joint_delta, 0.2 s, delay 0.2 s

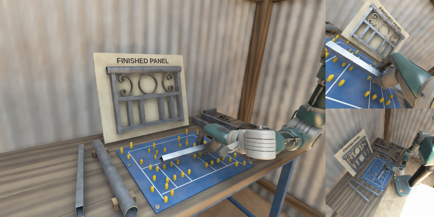R joints 6 11 -56 108 -62 -100 80, 438 -54 79, 44 -35 -83, 65 -51 56, 12, tips 15 29 124, 23 56 125, 6 56 125, -10 42 57, -22 42 52. Torso joints 750. Base. Camera 354 538 400, 37 -88 -30, -92 -39 3

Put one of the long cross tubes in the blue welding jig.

R505463555534609488432488t502527490i498488495m499486493r500500500l500500500 B500500500
